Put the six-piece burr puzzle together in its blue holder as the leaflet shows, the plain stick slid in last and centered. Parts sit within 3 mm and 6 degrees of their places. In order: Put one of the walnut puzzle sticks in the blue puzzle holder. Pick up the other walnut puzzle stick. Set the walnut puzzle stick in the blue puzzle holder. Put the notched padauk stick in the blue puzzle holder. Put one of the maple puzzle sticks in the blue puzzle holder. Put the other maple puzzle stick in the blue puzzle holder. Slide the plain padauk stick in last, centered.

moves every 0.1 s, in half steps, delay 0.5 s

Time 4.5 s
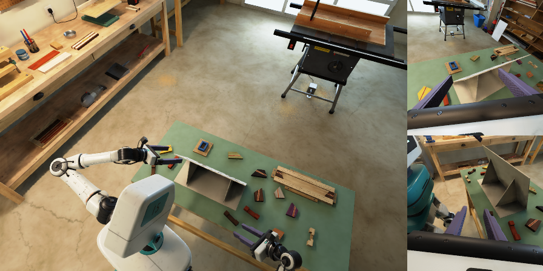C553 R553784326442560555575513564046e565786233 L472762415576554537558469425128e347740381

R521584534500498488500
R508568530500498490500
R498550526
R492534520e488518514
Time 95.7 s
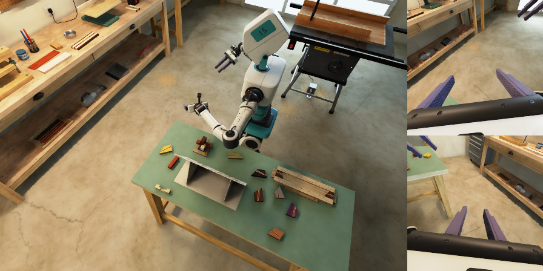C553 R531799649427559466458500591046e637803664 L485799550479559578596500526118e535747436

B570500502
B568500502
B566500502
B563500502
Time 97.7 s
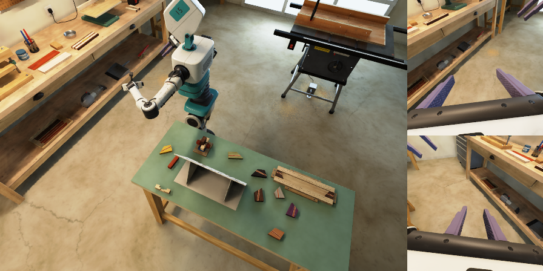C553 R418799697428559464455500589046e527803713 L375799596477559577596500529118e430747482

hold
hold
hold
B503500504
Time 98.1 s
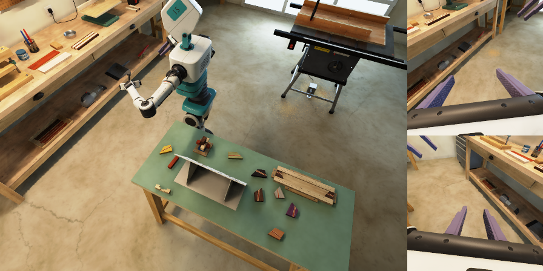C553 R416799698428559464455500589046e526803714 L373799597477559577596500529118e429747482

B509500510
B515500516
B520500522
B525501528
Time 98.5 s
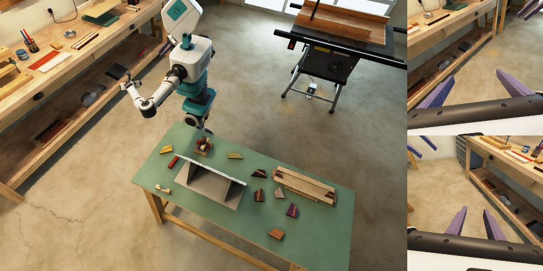C553 R416799697428559464455500589046e526803714 L373799597477559577596500529118e429747482

L500500498 B530501534
B534501539
R498500500 B539502544
R498500498 B544502549
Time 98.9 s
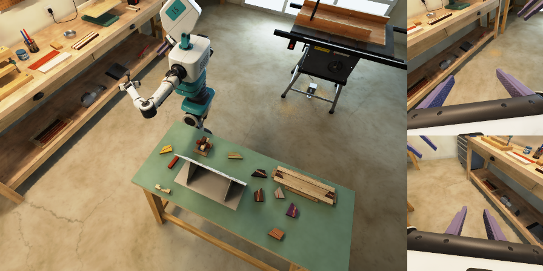C553 R409799696429559462452500588046e515803717 L369799594474559576595500532118e429747482

B548502554
B552503559
B556504563
B559504567
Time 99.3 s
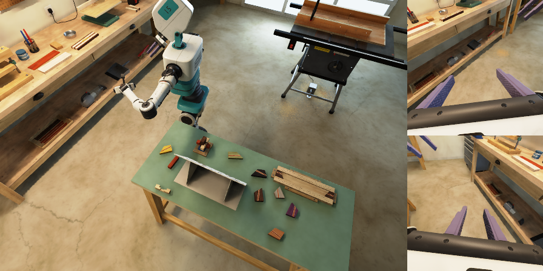C553 R386799691433559454443500582046e488803723 L358799585466559573591500542118e430747479

B562504570
L500500498 B565504573
B567504576
B569505579
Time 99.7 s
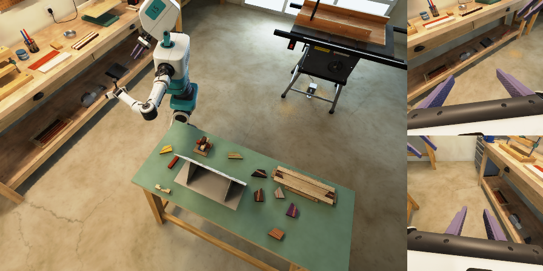C553 R352799677442559443430500571046e445803727 L343799568454559566582500557118e432747476

B571506581
R500500498 B572506582
B572505582
B573505583
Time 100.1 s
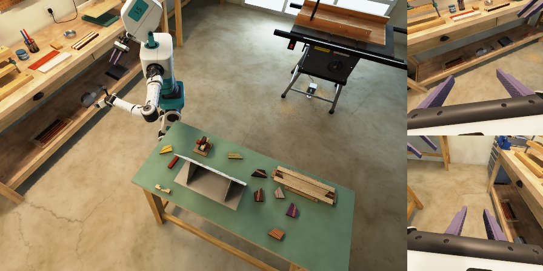C553 R313799652456559432416500554046e391803720 L327799543441559555568500574118e434746473

B574506583
B573506583
B572505582
B571505580
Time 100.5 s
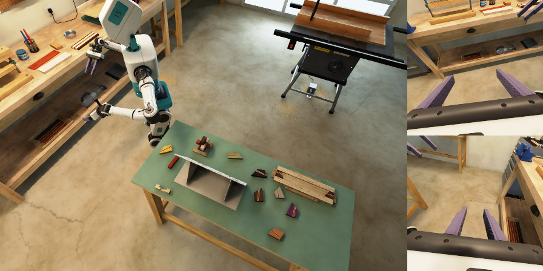C553 R276799613474559423405500532046e335803699 L317799512429559538547500588118e438747470

B570505579
B568505577
B565505574
B562504571
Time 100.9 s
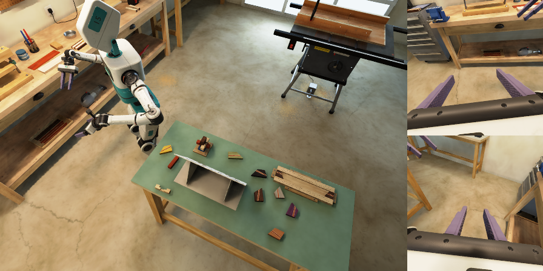C553 R250799566495559419400500507046e285803664 L315799478422559519523500597118e443747469

B560504568
B557503564
B553503560
R500498502 L500500502 B549502555
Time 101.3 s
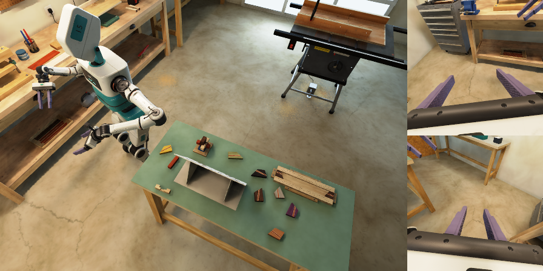C553 R236799516514559420402500483046e248803620 L320799446419559500500500600118e447747468

B545502551
B540502546
L500500500 B535501541
B531501535
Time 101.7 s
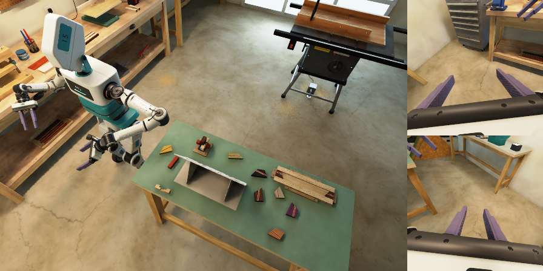C553 R235799473530559425407500463046e225803578 L331799421421559484479500598118e451747468

B526501529
L498500500 B521500523
R500500502 B516500518
R498500504 B510500512
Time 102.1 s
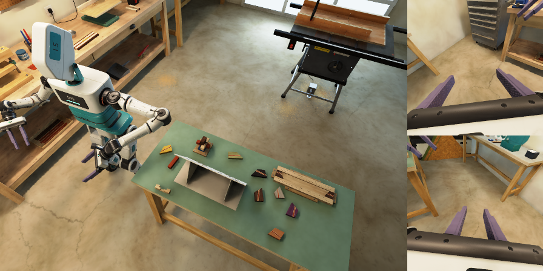C553 R239799441541559430414500449046e215803546 L342799405424559472465500594118e453747469

B505500506
R500498502 B501500503
B500500506
B501500512
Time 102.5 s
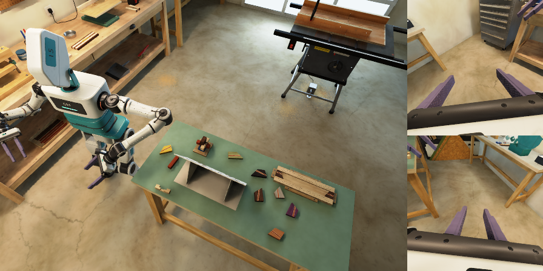C553 R244799424546559434418500442046e211803528 L349799396427559466457499590118e454747469

B502500518
B502500524
B502500530
R502500500 B502500536
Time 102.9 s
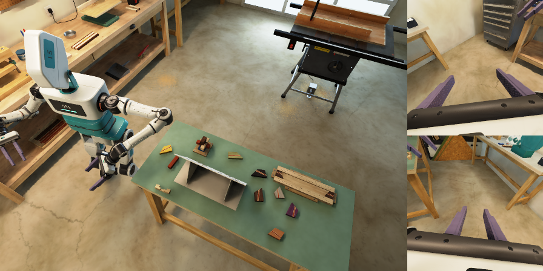C553 R245799420548559435419500441046e210803525 L351799395428559464455500589118e455747470

B503500541
L502500500 B503500545
B504500550
B504500555
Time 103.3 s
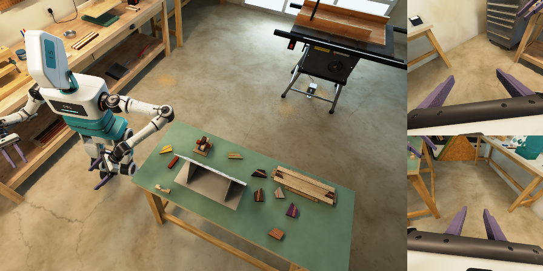C553 R251799415552559438423500436046e210803516 L359799396430559460450500587118e458747479

B504500560
B504501564
R502500500 B504501567
B505500570
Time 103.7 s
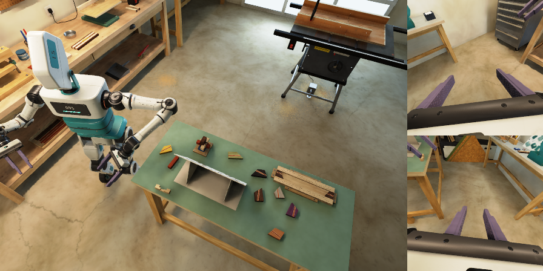C553 R265799405559559445432500427046e211803499 L374799400436559451439500579118e461747496

B505500574
L500500500 B505500577
B505500579
B506500581
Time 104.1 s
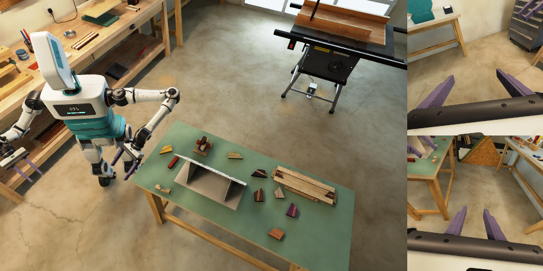C553 R286799394569559457447500415046e216803476 L395799410446559440425500566118e463747521

B506501582
B506501584
B505501584
R500498500 B505500585
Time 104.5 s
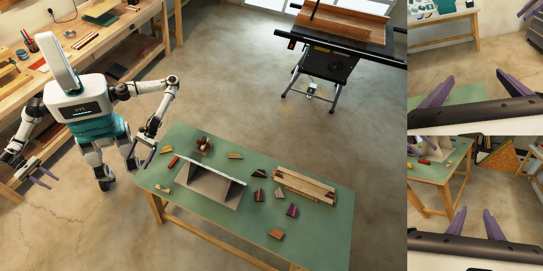C553 R315799387576559474468500405046e228803449 L417799427461559429412500548118e457747551

B506500585
B506500584
B506501583
B505501582
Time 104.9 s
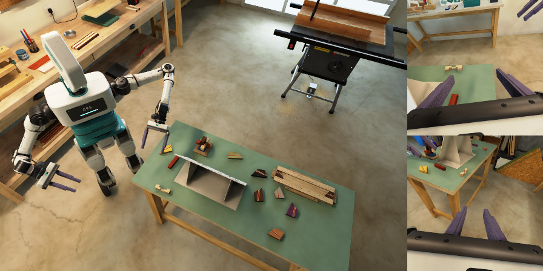C553 R348799386581559494493500400046e248803425 L436799451481559422403500524118e444747581

B505500580
B505500578
B505500575
B505501572
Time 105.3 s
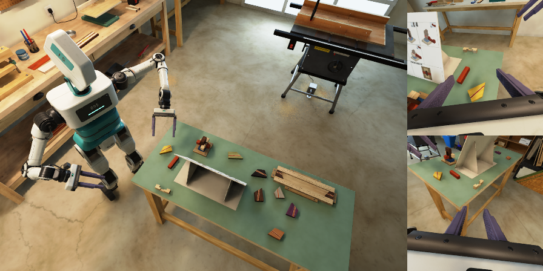C553 R381799394579559515519500402046e274803406 L449799479501559419400500498118e423747607

B505500569
B505500566
B504500562
B504501558
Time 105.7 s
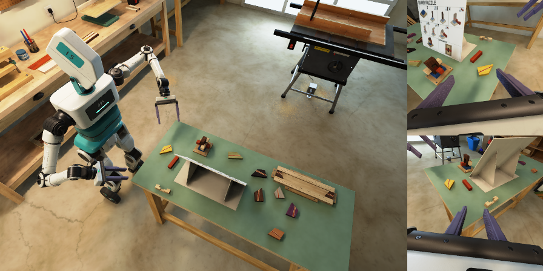C553 R408799409573559534542500409046e302803395 L454799508521559422403500474118e398747626

R498500500 B504500554
B503500549
R500500498 L500500498 B503500543
B503500538
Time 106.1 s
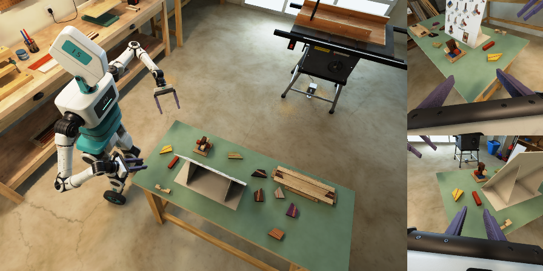C553 R429799427565559548560500420046e327803391 L453799533537559428411500455118e374747637

B502500533
R500500498 L500500498 B501500527
B501500521
B501500516
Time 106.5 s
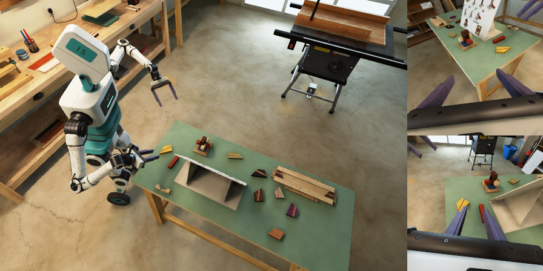C553 R441799443556559558572500430046e345803391 L448799552547559435419500441118e355747641

R500502498 L502500498 B501500510
B501500505
hold
hold
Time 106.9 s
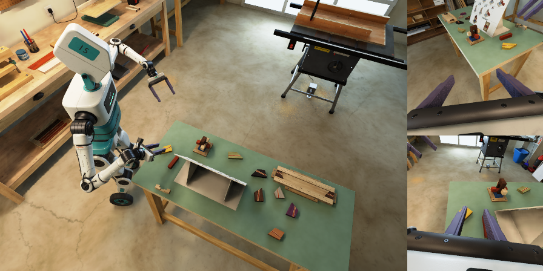C553 R447799453551559563578500438046e356803392 L444799562553559440425500434118e344747643

hold
R498508472498496500540
R495516440498494502540
R493522420498492502540
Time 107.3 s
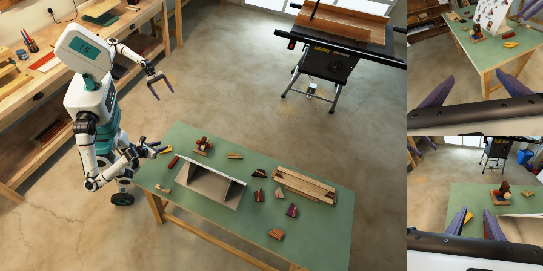C553 R449799456549559564580500440046e358803393 L443799565555559441427500432118e342747643

R493526412496490502540
R493528406494490502540e488486486
R492528402494490504540e494484484
R490528402494490504532e498480480
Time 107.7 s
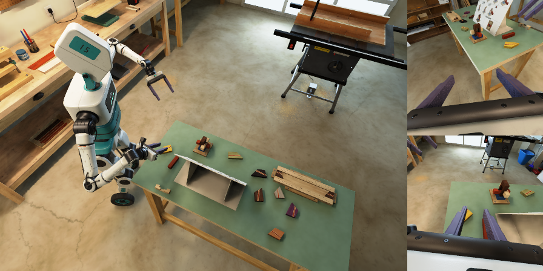C553 R448801450547560565581500441046e356802391 L443799565555559441427500432118e342747643

R492528400494490504500e504476480
R492526400494490502500
R492526400494490502500
R492528402494492504500
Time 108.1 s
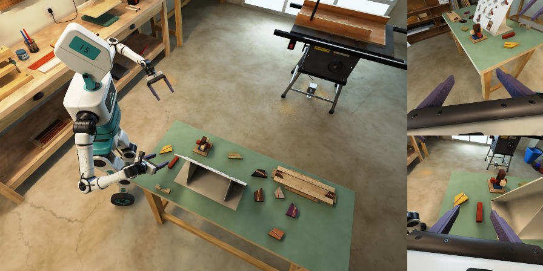C553 R447807429541562567585499448086e352799388 L443799565555559441427500432118e342747643

R493530404494492504500
R495534414494492504500
R499538432494492502500
R505538466
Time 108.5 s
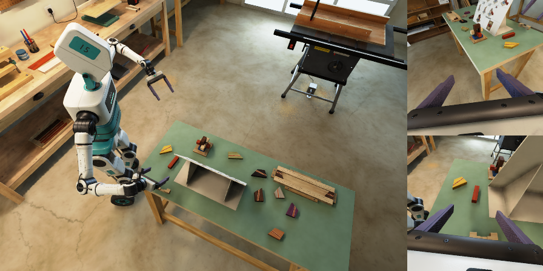C553 R445812407535565568589499455118e354793383 L443799565555559441427500432118e342746643

R508534494496498502500
R506520504
hold
hold
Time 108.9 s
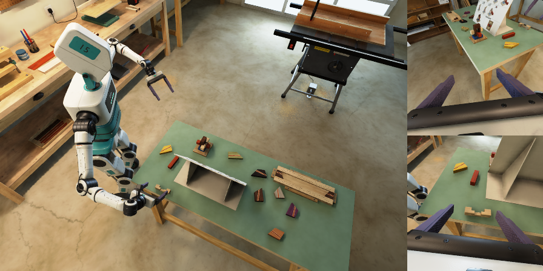C553 R444820389529568568592500461118e359786379 L443799565555559441427500432118e342746643

hold
R510518516
R520534532
R520534532e506526518
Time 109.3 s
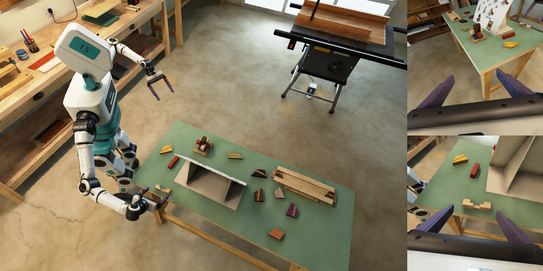C553 R445824388527569567593500462118e361786379 L443799565555559441427500432118e342746643

R514528526500502498500e504524516
R510526524
R510522522
R506514514
hold
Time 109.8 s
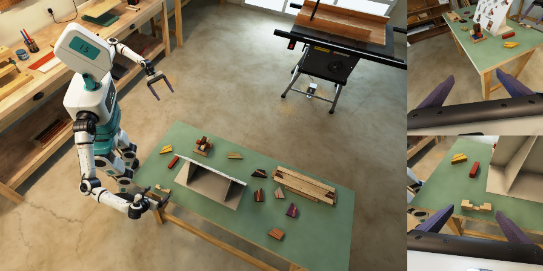C553 R448829392527569567593500462118e363789382 L443799565555559441427500432118e342747643

hold
hold
R500500500500500500470
hold
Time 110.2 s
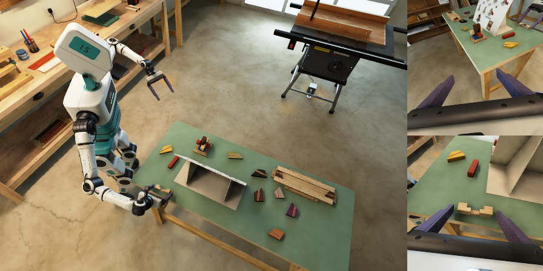C553 R450834397528569567592500461118e363792384 L443799565555559441427500432118e342747643

hold
hold
hold
hold
hold
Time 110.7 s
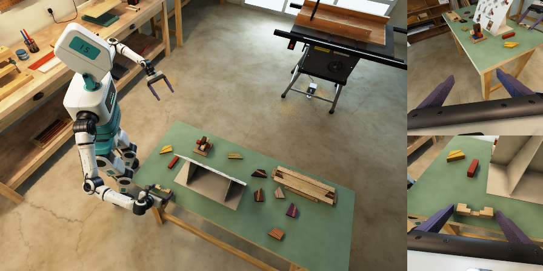C553 R450834398528569567592499461114e363793384 L443799565555559441427500432118e342747643

R500500500500500500490
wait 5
R498478502
R496454504500502500500
R490436512500506500500
R486428522502512500500
R481424538502520502500e456510503
R477422554502526502500e450522511
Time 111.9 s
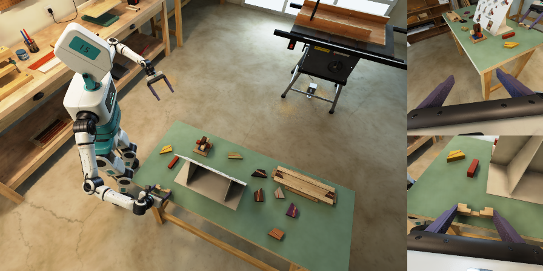C553 R450834398528569567592500461095e362792384 L443799565555559441427500432118e342747643

R479424564504532500500
R485428570504534500500
R495434570504536502500
R503442570506538502500
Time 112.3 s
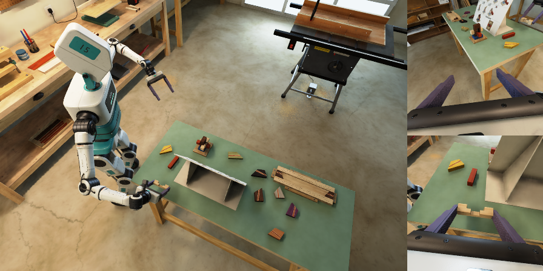C553 R448819401533569564589500454095e355792382 L443799565555559441427500432118e342746643

R511448568506538500500
R517454566504536500500e524494496
R527460564502536500500
R533466564504538500500
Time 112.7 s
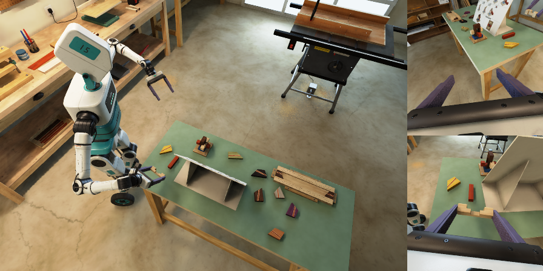C553 R444803415548569554575500433095e347795385 L443799565555559441427500432118e342747643

R537474559504536500500
R541480553504532500500e588458487
R547488549504532500500e606490520
R551492549504532500500e617514552
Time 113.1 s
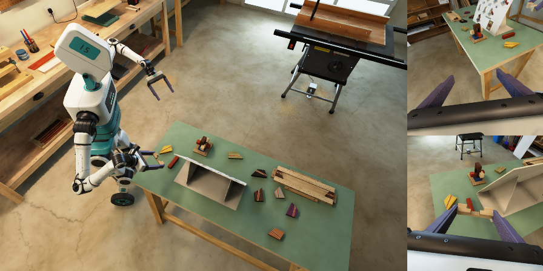C553 R447792430562568540552502415095e352793383 L443799565555559441427500432118e342747643

R557496553504532500500e621520574
R567500557502534502500e621502578
R577506561502536502500e613478576
R583510561502536500500e601462574
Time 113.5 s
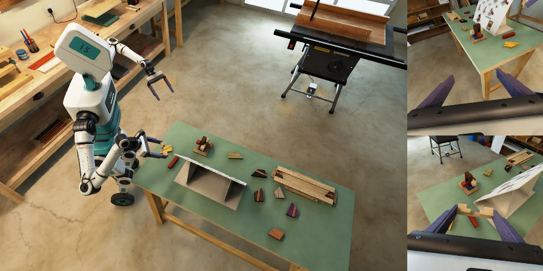C553 R455787442570568523528504404095e371786381 L443799565555559441427500432118e342747643

R583518559502534500500e587456571
R585522557502532500500e575450569
R587526553502530500500e565448571
R587532549502528500500e555448571
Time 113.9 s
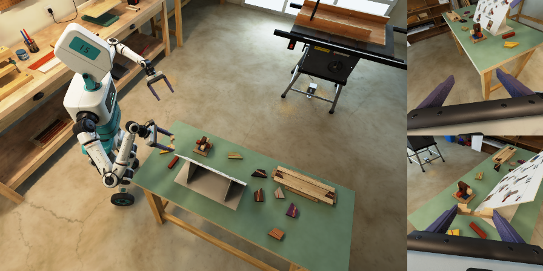C553 R469786454573568506502506400095e398786398 L443799565555559441427500432118e342746643

R583538545504526500500e545450569
R573544537504520500500e533458562
R556548527502514500500e521470548
R534544515502508500500e510482528
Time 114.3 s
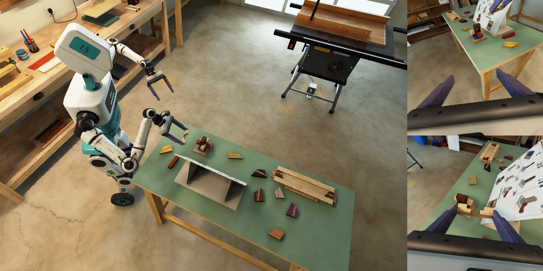C553 R487790467572568487476507403095e416775415 L443799565555559441427500432118e342747643

R518536508e504490510
R506522502e500496498
R500510498502500502500
hold
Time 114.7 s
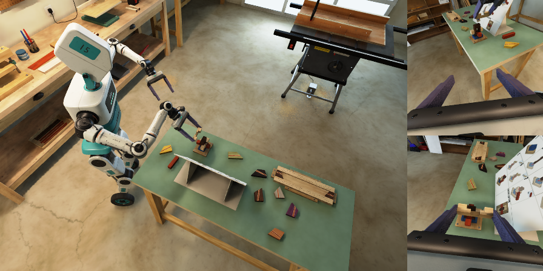C553 R504798476569568474458508409095e424765430 L443799565555559441427500432118e342747643

R500502500
hold
R500502500
R500508498
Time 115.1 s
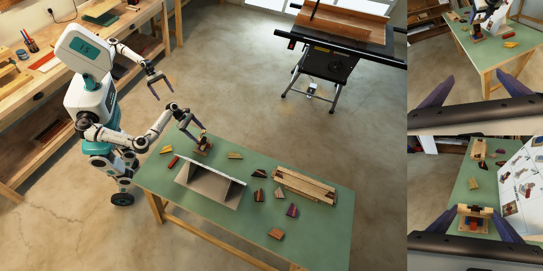C553 R508804478568568473456508410095e424764431 L443799565555559441427500432118e342747643

R500514498502498500500e500494492
R500514498e502488492
R500510500e502490496
R502506504
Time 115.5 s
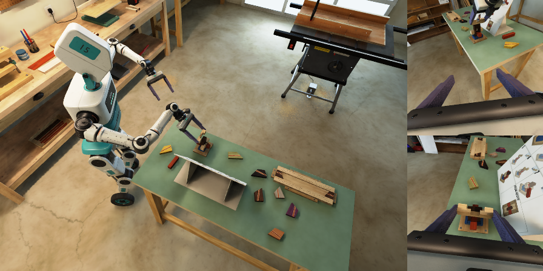C553 R508804478568569473456509411095e424764431 L443799565555559441427500432118e342747643

R504502506498500502500
R502504506490500506500
R500508504484500506500e508484532
R500514502490500504500e506484520
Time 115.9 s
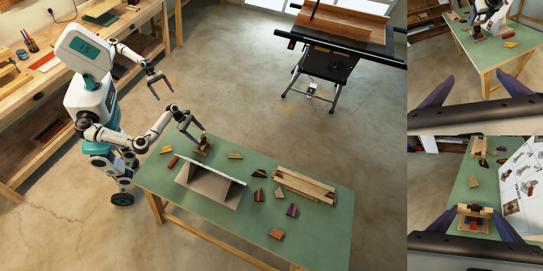C553 R508807477568569474457509410095e424762430 L443799565555559441427500432118e342747643

R500514498e504492508
R500510496
R500502498500500500500
hold
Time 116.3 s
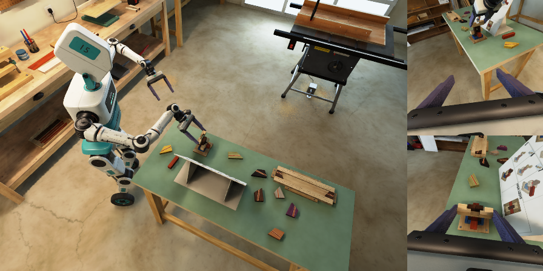C553 R508808479566569471456504410095e426760434 L443799565555559441427500432118e342747643

hold
R500518500
R500534500
R502536500498500500500
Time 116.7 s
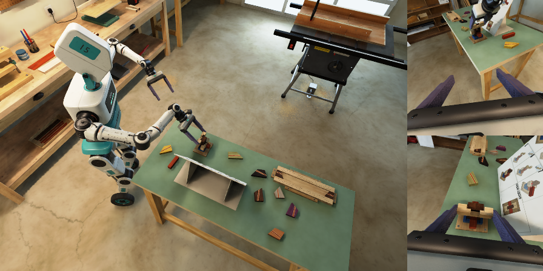C553 R508810478565569469456501410095e426760435 L443799565555559441427500432118e342747643

R504526498
R504516498500500500500
R504510498
R504508500
